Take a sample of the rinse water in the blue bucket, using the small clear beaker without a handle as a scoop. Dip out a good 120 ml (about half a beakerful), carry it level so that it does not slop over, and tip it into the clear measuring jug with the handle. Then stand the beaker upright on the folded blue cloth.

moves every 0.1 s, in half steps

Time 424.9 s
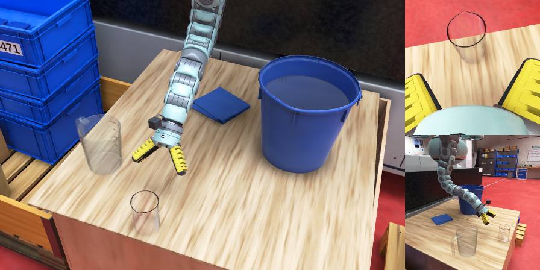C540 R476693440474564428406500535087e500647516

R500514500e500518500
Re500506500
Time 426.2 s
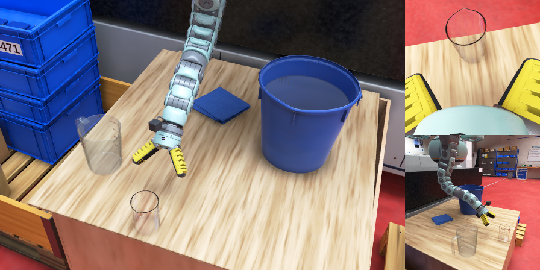C540 R476694440473564428406500535087e500649517

R494526469
R490536452
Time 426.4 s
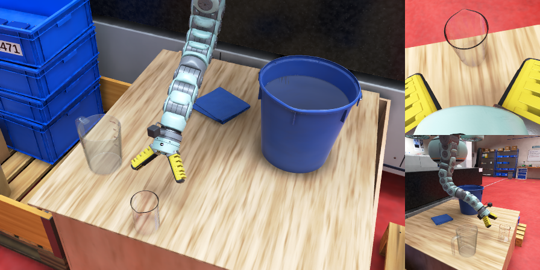C540 R476697436473564428406500535087e500650513

R488544451
R486544451
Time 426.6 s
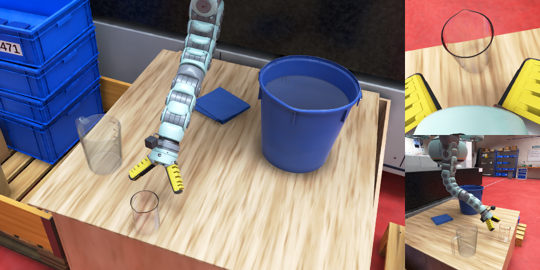C540 R474702431473564428406500534087e499652507

R485542454
R486534461
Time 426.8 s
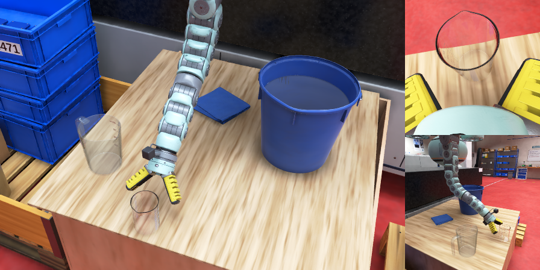C540 R473706426473564428406500535087e498652500

R489528469
R492520477
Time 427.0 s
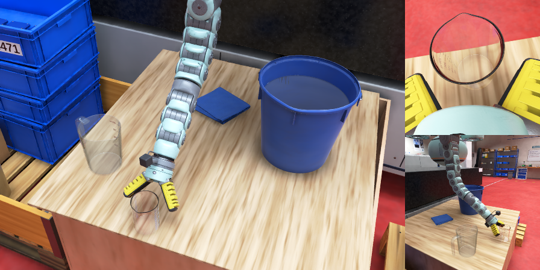C540 R472709423473564428406500535087e497652494

R495516487
R497508492
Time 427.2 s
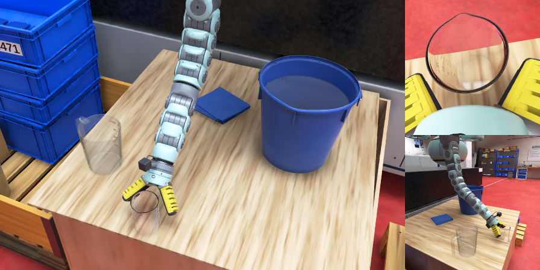C540 R471710421473564428406500535087e496652491

hold
hold
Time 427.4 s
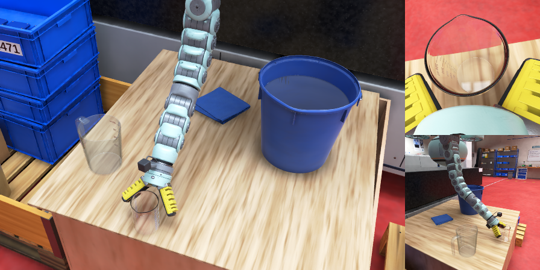C540 R471710421473564428406500535087e496652490

R501502503500498500460
R499502502500498500460
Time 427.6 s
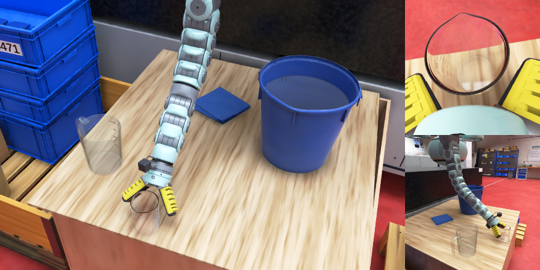C540 R471710421474564428406500534087e496652490

R499502502500500500460
hold
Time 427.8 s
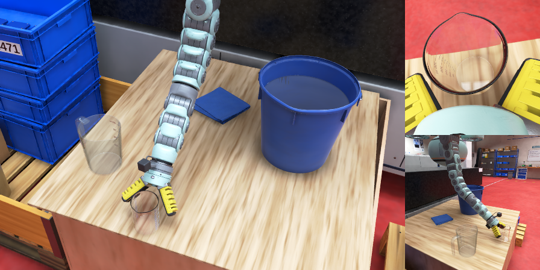C540 R471710422474564428406500534086e495652491

hold
R500500500500500500460
